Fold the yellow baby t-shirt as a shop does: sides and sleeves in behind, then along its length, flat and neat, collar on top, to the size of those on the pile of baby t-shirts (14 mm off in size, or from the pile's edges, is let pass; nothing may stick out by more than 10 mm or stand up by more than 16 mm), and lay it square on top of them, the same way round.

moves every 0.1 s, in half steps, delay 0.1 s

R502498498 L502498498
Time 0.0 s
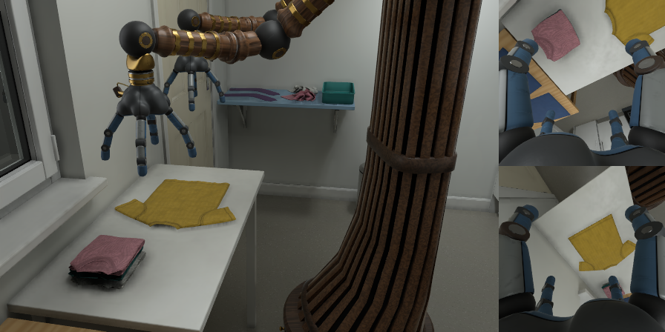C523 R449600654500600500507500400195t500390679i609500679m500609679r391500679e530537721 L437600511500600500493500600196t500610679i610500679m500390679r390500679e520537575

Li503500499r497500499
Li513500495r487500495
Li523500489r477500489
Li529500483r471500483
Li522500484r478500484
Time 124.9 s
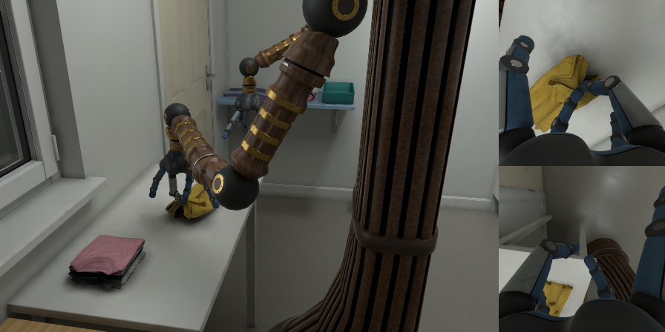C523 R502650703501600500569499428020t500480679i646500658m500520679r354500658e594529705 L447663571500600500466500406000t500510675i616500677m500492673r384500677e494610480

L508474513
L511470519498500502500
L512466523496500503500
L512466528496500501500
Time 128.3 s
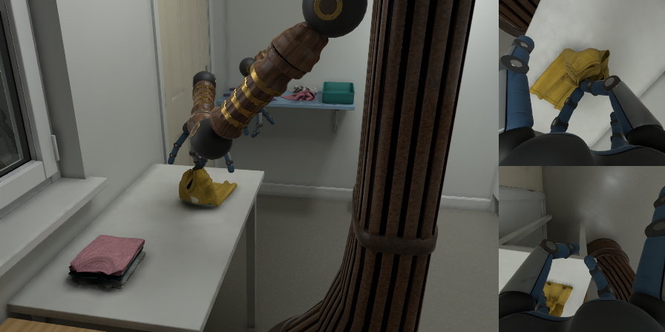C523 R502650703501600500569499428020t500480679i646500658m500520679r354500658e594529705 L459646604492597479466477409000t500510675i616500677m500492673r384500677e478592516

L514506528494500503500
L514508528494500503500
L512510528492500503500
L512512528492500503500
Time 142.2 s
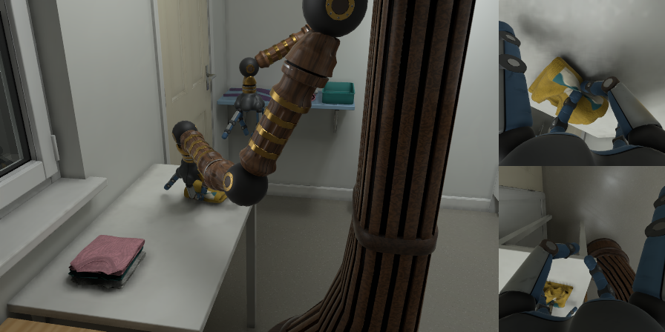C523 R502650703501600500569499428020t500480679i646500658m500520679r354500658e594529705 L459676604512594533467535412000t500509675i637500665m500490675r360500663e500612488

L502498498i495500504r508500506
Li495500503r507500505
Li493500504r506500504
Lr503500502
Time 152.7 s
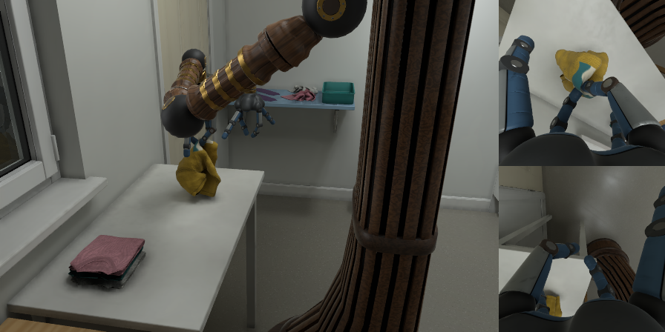C523 R502650703501600500569499428020t500480679i646500658m500520679r354500658e594529705 L457629616501600500598499479000t500509676i616500677m502490675r385500677e462577513

L508498525502466500500
L508498523502466500500
L508500523500464502500
L508500523500464502500e511492533
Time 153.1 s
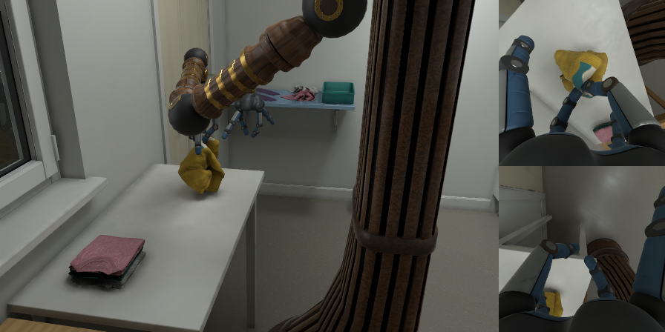C523 R502650703501600500569499428020t500480679i646500658m500520679r354500658e594529705 L458629622501600500600499505000t500509676i616500677m502490675r385500677e465577519

L508500525502466500500
L506498525502466500500
L506500523500466502500
L508500523500466502500
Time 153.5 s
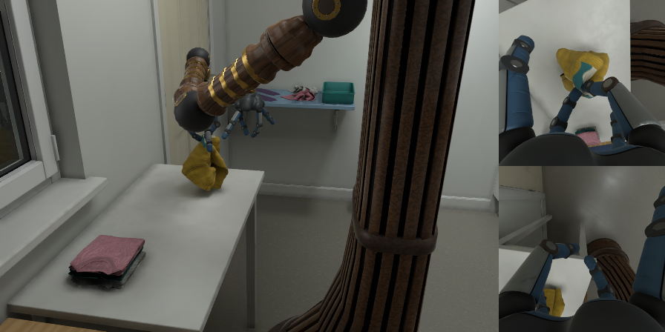C523 R502650703501600500569499428020t500480679i646500658m500520679r354500658e594529705 L460630628501600500595499532000t500509676i616500677m503490675r385500677e468577525

L508498523502466500500
L507500521502468500500
L507500521500468502500
L507500519500468502500e510488529
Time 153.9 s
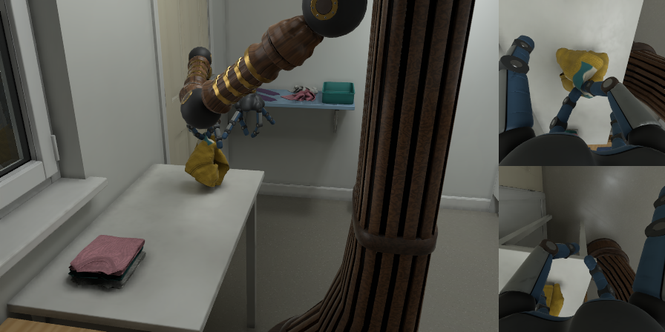C523 R502650703501600500569499428020t500480679i646500658m500520679r354500658e594529705 L461630634501600500583499555000t500509676i616500677m503490675r385500677e471576531

L507500521500470502500
L505500519502470500500
L507500519502470500500
L505500519500472502500
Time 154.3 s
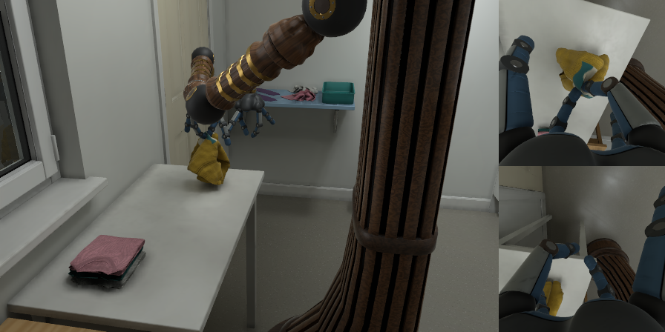C523 R502650703501600500569499428020t500480679i646500658m500520679r354500658e594529705 L462631639501600500568500574000t500509676i616500677m503490675r385500677e474575536

L507500519500474502500
L507500517502474500500
L506500515502474500500
L504500516500476502500
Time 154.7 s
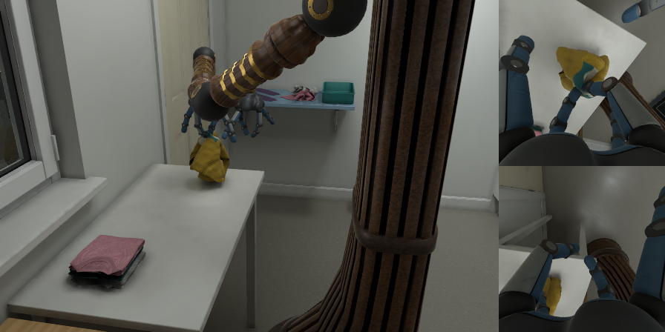C523 R502650703501600500569499428020t500480679i646500658m500520679r354500658e594529705 L463631644501600500550500586000t500509676i616500677m504490675r385500677e477574541

L506500515500478502500
L506500513500478500500
L506500511500478500500
L504498512500480502500
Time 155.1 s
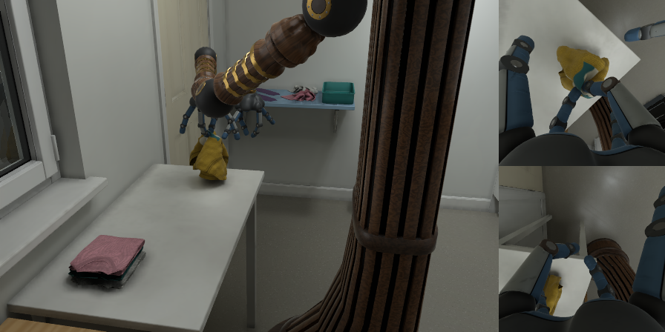C523 R502650703501600500569499428020t500480679i646500658m500520679r354500658e594529705 L463632648501600500534500594000t500509676i616500677m504490675r385500677e480573545

L504498512502482502500
L503498510502484500500
hold
hold
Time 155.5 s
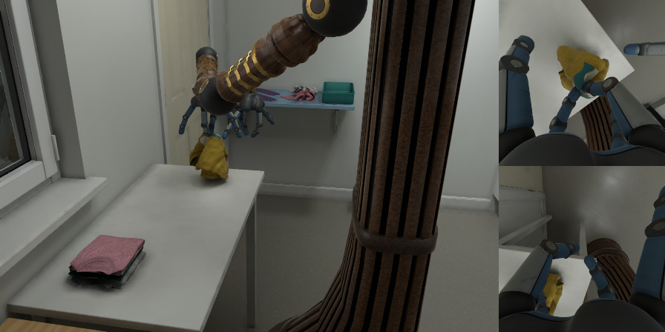C523 R502650703501600500569499428020t500480679i646500658m500520679r354500658e594529705 L464632651500600500520500598000t500509676i616500677m504490675r385500677e481572547

hold
hold
L504498497
hold
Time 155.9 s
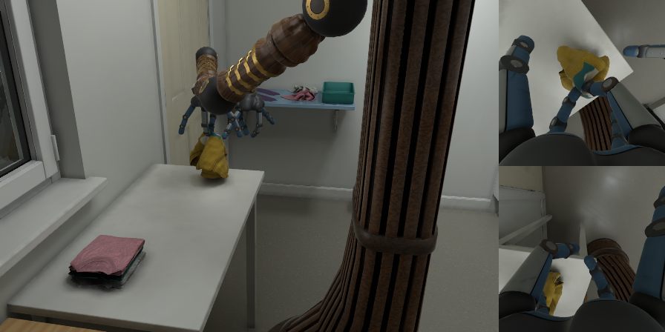C523 R502650703501600500569499428020t500480679i646500658m500520679r354500658e594529705 L464632651500600500520500598000t500509676i616500677m504490675r385500677e482572548

hold
hold
hold
hold
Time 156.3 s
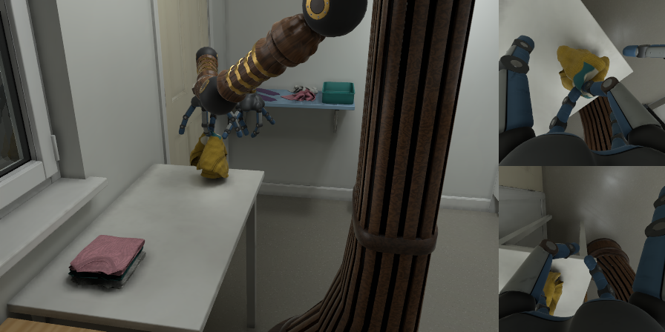C523 R502650703501600500569499428020t500480679i646500658m500520679r354500658e594529705 L464632651500600500520500598000t500509676i616500677m504490675r385500677e482572548

hold
hold
hold
hold
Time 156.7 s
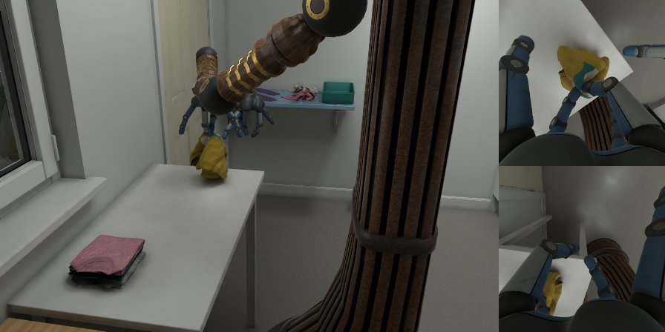C523 R502650703501600500569499428020t500480679i646500658m500520679r354500658e594529705 L464632651500600500520500598000t500509676i616500677m504490675r385500677e482572548

hold
hold
hold
hold
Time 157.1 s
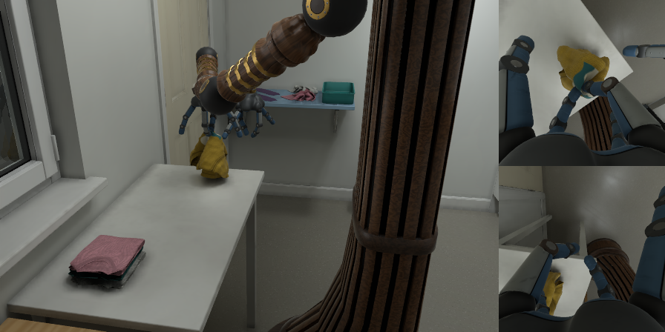C523 R502650703501600500569499428020t500480679i646500658m500520679r354500658e594529705 L464632651500600500520500598000t500509676i616500677m504490675r385500677e482572548

hold
L497502496
L493508497
L491510495
L491510495
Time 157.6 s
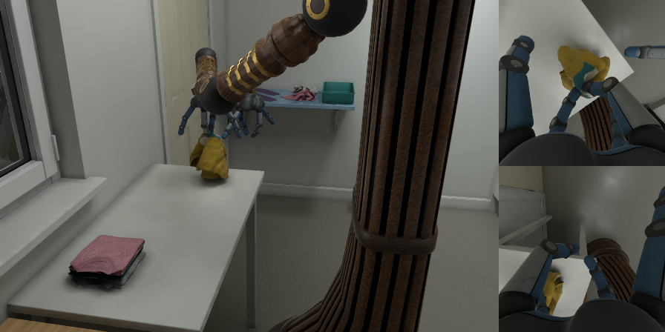C523 R502650703501600500569499428020t500480679i646500658m500520679r354500658e594529705 L463633651500600500520500598000t500509676i616500677m504490675r385500677e482572548

L491510495502498502500
L491510495
L491512493502500500500
L491514493502500500500
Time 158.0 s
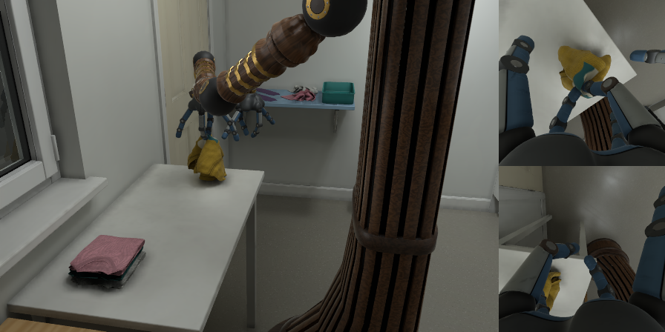C523 R502650703501600500569499428020t500480679i646500658m500520679r354500658e594529705 L461636651500600501519499598000t500509676i616500677m504490675r385500677e481572547

L489514494504500499500
L489514492
L490514489502500500500
L490514487504500499500
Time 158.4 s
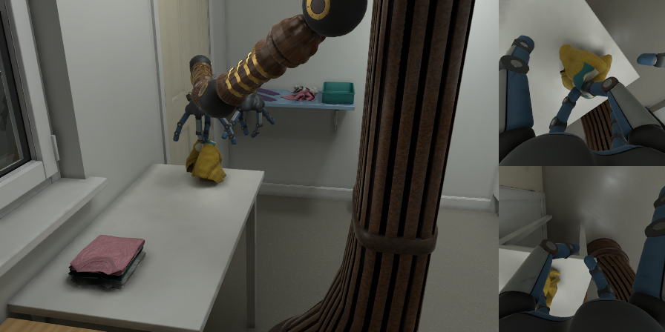C523 R502650703501600500569499428020t500480679i646500658m500520679r354500658e594529705 L458639650501600503519497598000t500509676i616500677m504490675r385500677e481574545

L491512479
L492512471504500499500
L492514463506500499500
L491514457506500499500
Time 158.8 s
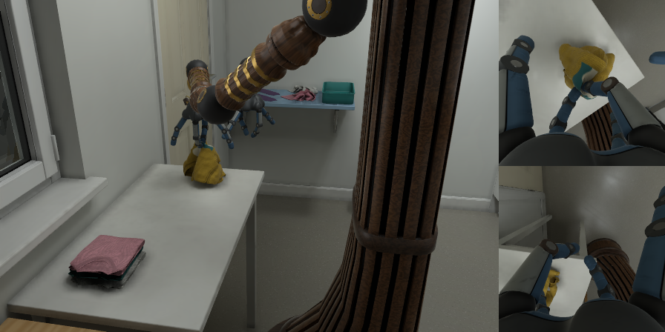C523 R502650703501600499569499428020t500480679i646500658m500520679r354500658e594529705 L456643646501600505519495598000t500509676i616500677m504490675r385500677e480578540

L492516451506500499500
L492514451506500499500
L493516453504500499500e497528456
L493516455504500499500e498524458
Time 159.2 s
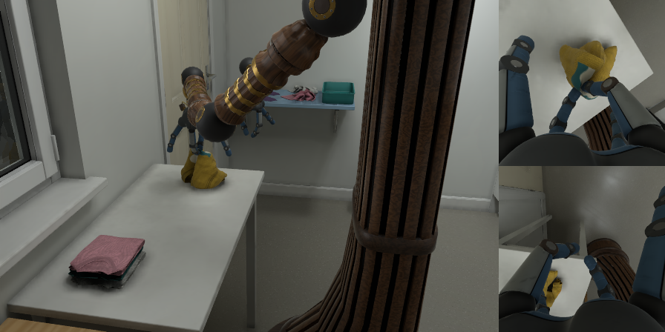C523 R502650703501600499569499428020t500480679i646500658m500520679r354500658e594529705 L454646636502599510519490598000t500509676i616500677m504490675r385500677e480587529

L493516457506500499500
L494516458
L494518458504500499500
L494518460506500499500
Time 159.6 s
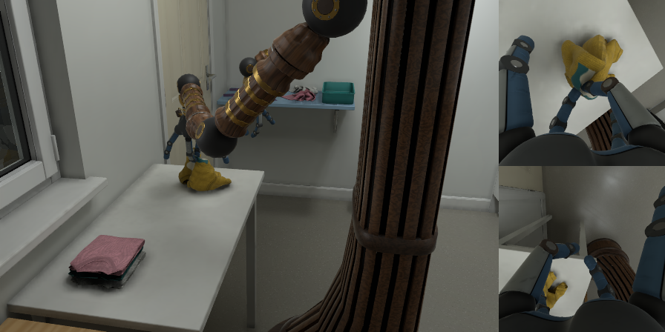C523 R502650703501600499569499428020t500480679i646500658m500520679r354500658e594529705 L452650627502599514519486597000t500509676i616500677m504490675r385500677e481594518

L496518460506500497500
L496516460504500497500
L494516460504498499500
L494518460504500499500
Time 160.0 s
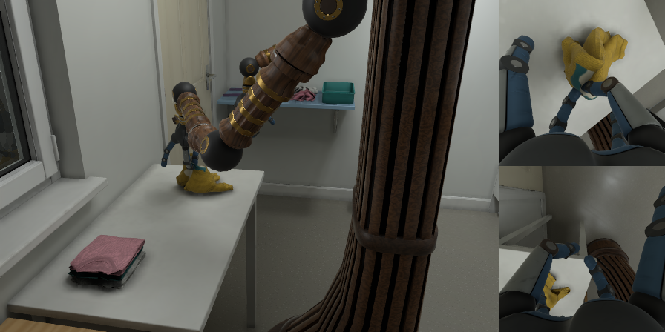C523 R502650703501600499569499428020t500480679i646500658m500520679r354500658e594529705 L450654619504598518519482596000t500509676i616500677m504491675r385500677e485600510

L494520460504500499500e513518466
L494520460506500499500e513518466
L496520460506500499500
L494520460504500499500
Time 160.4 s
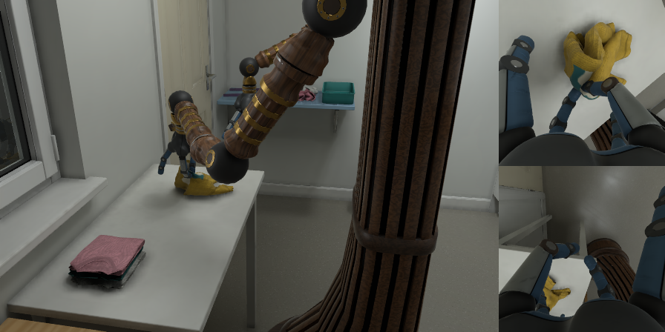C523 R502650703501600499569499428020t500480679i646500658m500520679r354500658e594529705 L449659611504598522519478596000t500509676i616500677m504491675r385500677e489605502

L494520462504500499500
L495520464504500499500
L495520464504500499500
L497520464504500499500
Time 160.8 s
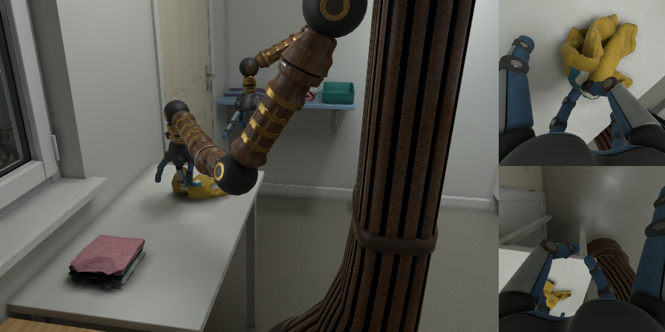C523 R502650703501600500569499428020t500480679i646500658m500520679r354500658e594529705 L447663604505597525519474595000t500509676i616500677m504491675r385500677e495609495

L495516464504500499500
L495516466504500499500
L495516468504500499500
L495514470504498499500
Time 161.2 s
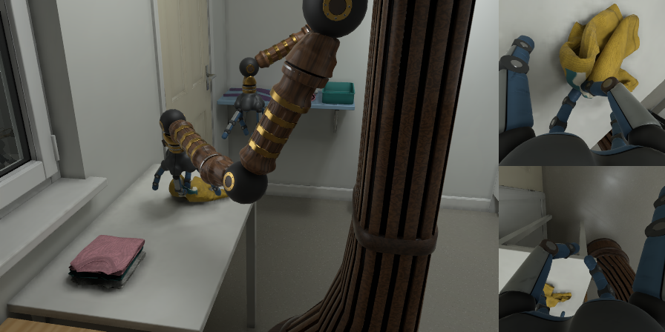C523 R502650703501600499569499428020t500480679i646500658m500520679r354500658e594529705 L446668596505596528519471594000t500509676i616500677m504491674r385500677e501613491

L497512470
L498512472502500500500
L496512472
L496510474502500500500
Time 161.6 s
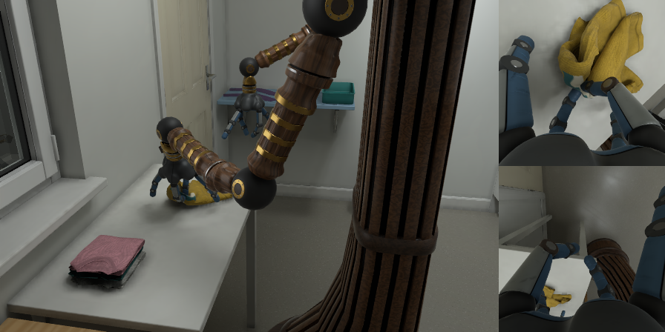C523 R502650703501600500569499428020t500480679i646500658m500520679r354500658e594529705 L445671590506595531518469593000t500509676i616500677m504491674r385500677e506615487

L498510476502500500500e506502487
L499510478502500500500
L499508478502500500500
L497506482502500500500
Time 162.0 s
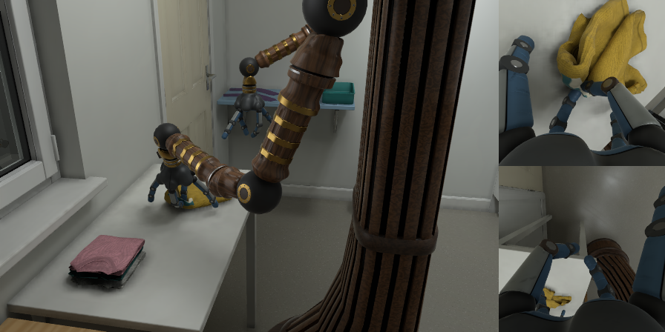C523 R502650703501600500569499428020t500480679i646500658m500520679r354500658e594529705 L444673586506594532518467593000t500509676i616500677m504491674r385500677e509616485

L498502488502500500500
hold
hold
hold
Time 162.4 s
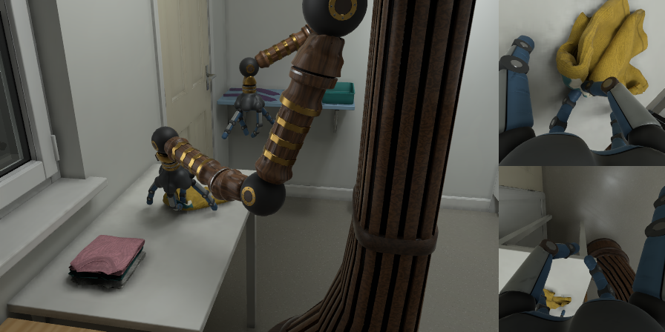C523 R502650703501600500569499428020t500480679i646500658m500520679r354500658e594529705 L443674583506594534518466592000t500509676i616500677m504491674r385500677e511617484

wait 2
Lt500484488i503500499m496524482r497500499
Lt500495495i514500492m496510493r486500493
Lt500508501i523500486m496494502r481500489
Lt500512503i520500487m496487504r479500487
Lt500512504i517500487m496485506r482500487
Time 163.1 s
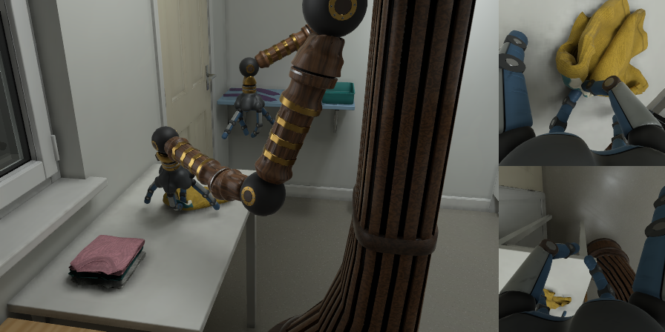C523 R502650703501600500569499428020t500480679i646500658m500520679r354500658e594529705 L443674583506594533518466592002t500512675i629500670m503491674r373500671e510617484

Lt500506502m499491503
L502498498t500504501m500495501
L501494494t500502500r497500497
L501492494t500501500
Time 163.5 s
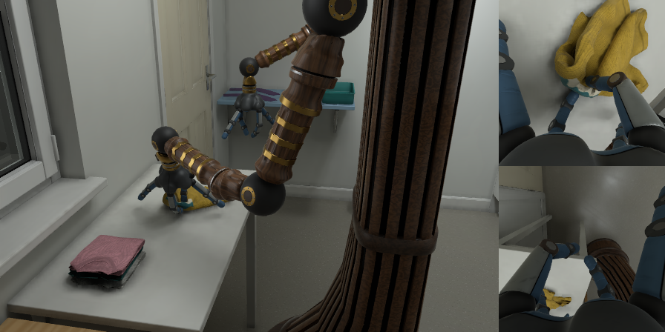C523 R502650703501600500569499428020t500480679i646500658m500520679r354500658e594529705 L443674583506594533518466592027t500523679i645500658m500477679r357500660e510617484

L499494496r496500497
L499492496r496500496
L497488494498502500500r498500498
L498486490498504502500
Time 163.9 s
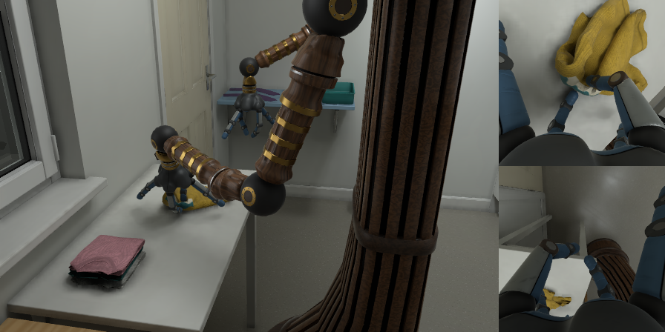C523 R502650703501600500569499428020t500480679i646500658m500520679r354500658e594529705 L443673583506594533518466592029t500524679i646500657m500476679r355500658e510617484

L498482486498506502500
L500480484498506502500
L499478482498506502500
L501478480498508502500
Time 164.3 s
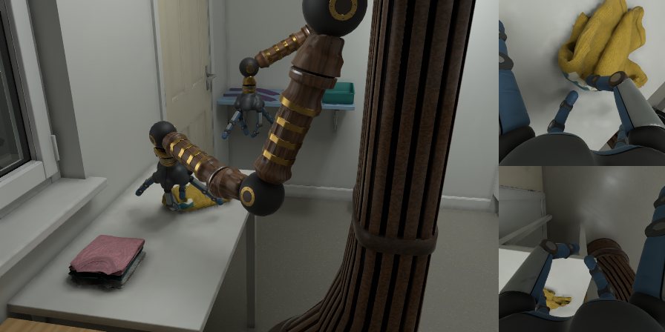C523 R502650703501600500569499428020t500480679i646500658m500520679r354500658e594529705 L442670580506595532522468592029t500524679i646500657m500476679r354500657e510617483

L500476476496510503500
L502474473495514505500
L502472471495518507500
L503472469495522507500
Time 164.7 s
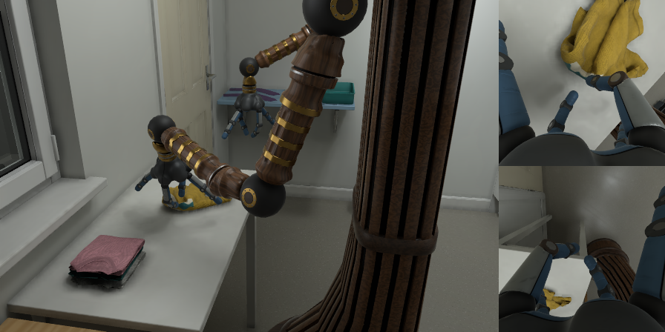C523 R502650703501600500569499428020t500480679i646500658m500520679r354500658e594529705 L442665576506595529530471591029t500524679i646500657m500476679r354500657e511617482

L505472467495524507500
L507474465493528509500
L506474463493532509500
L506474461493532507500
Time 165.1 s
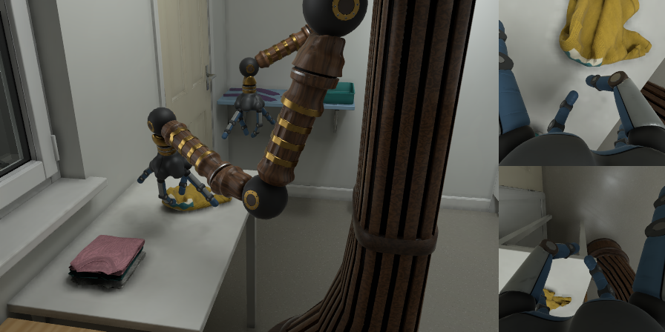C523 R502650703501600499569499428020t500480679i646500658m500520679r354500658e594529705 L443659569505597525548476584029t500524679i646500657m500476679r354500658e512617481

L506476463493532507500e490496487
L507476465493532507500e490496485
L507478465493532507500
L507480467493530507500
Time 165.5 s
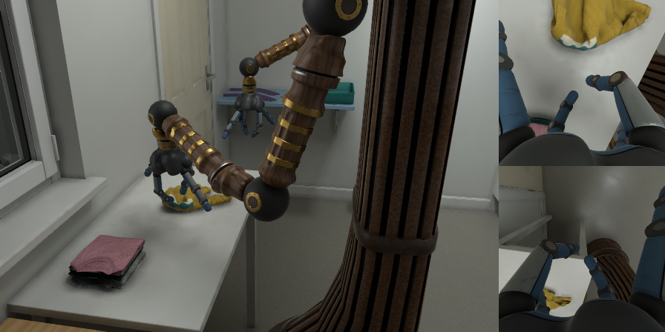C523 R502650703501600500569499428020t500480679i646500658m500520679r354500658e594529705 L444653561504598519569484570029t500524679i646500657m500476679r354500658e512617478

L507480469493528505500
L504486475494520503500
hold
L501498496
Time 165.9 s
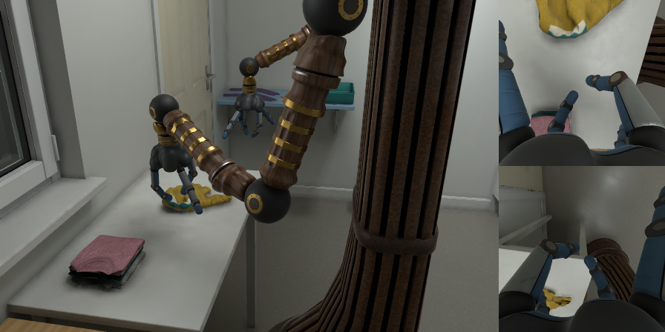C523 R502650703501600499569499428020t500480679i646500658m500520679r354500658e594529705 L445650554503599514583490555029t500524679i646500657m500476679r354500658e513618477

hold
hold
L505498505500512502500
L506496511499524504500
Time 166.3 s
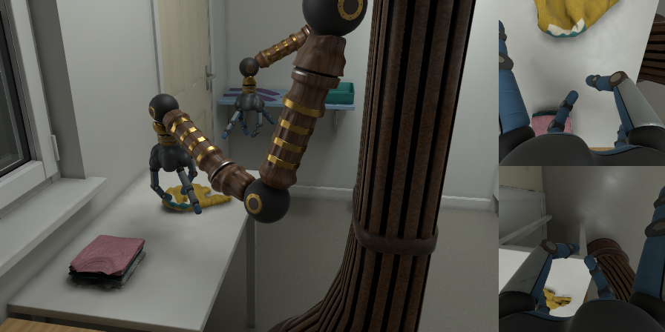C523 R502650703501600500569499428020t500480679i646500658m500520679r354500658e594529705 L445650554503599514583490555029t500524679i646500657m500476679r354500658e513617477

L506496513499530504500
L506496515501532504500
L507496517501534504500e473490494
L507494519501534506500e469490493
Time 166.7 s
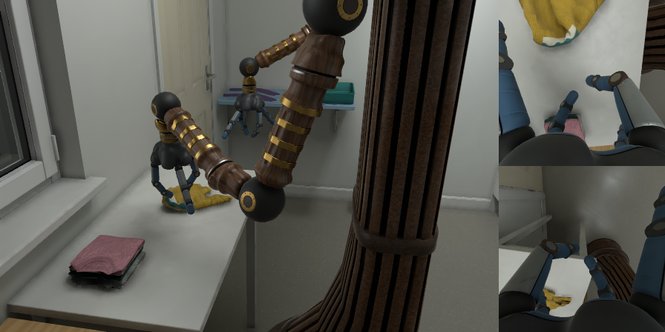C523 R502650703501600500569499428020t500480679i646500658m500520679r354500658e594529705 L446649557503599512593493537029t500524679i646500657m500476679r354500658e509616476

L507494519501534506500
L507496517499534504500
L507496517499536504500
L507496519501536504500
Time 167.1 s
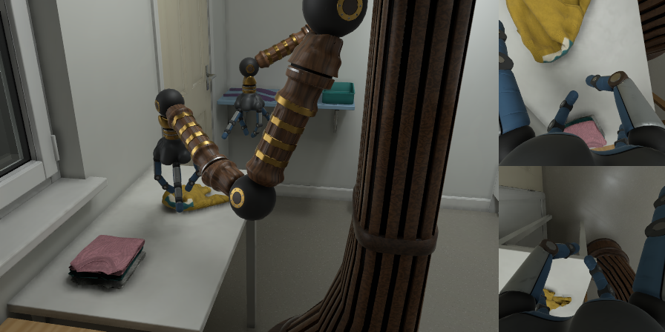C523 R502650703501600500569499428020t500480679i646500658m500520679r354500658e594529705 L447648562502599511599497511029t500524679i646500657m500476679r354500658e503614475

L507498519500534502500
L507496517501534504500
L507496519501536504500
L505496519501534504500e464480500
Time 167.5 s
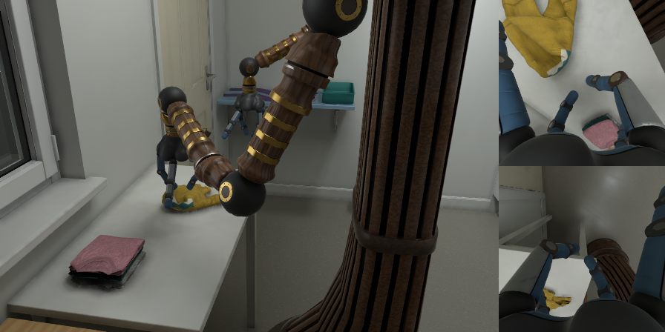C523 R502650703501600500569499428020t500480679i646500658m500520679r354500658e594529705 L448648566502599510599500483029t500524679i646500657m500476679r354500658e498612475

L505498519499534504500
L505498517499536504500
L505498519500536502500
L507496519500534502500
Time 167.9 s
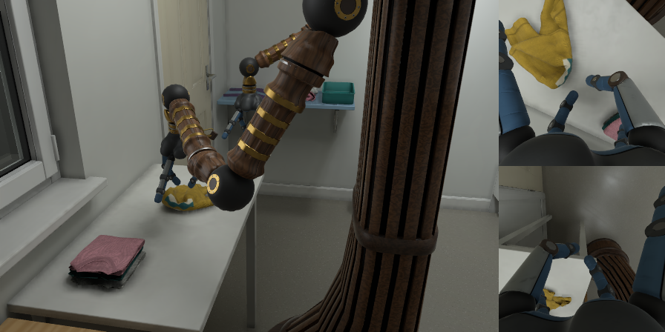C523 R502650703501600500569499428020t500480679i646500658m500520679r354500658e594529705 L449648571501600508590502457029t500524679i646500657m500476679r354500658e491608475

L505498519501534504500
L505498519501534504500
L505498519500534502500
L505498521500536502500e463476510
